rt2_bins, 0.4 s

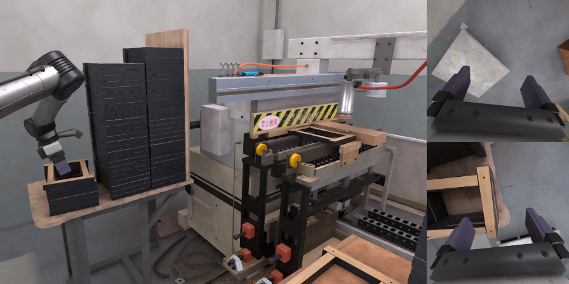R 529 -516 801, -1 -29 -96, -100 -1 2, 94. L 444 -50 914, 0 -13 -99, -71 -70 9, 94. Base. Camera -624 -439 1191, 81 -52 -28, -54 -84 1

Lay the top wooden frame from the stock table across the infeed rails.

0 142 126 119 124 126 114 0 128 128 128 128 128 128 0 128 128 128
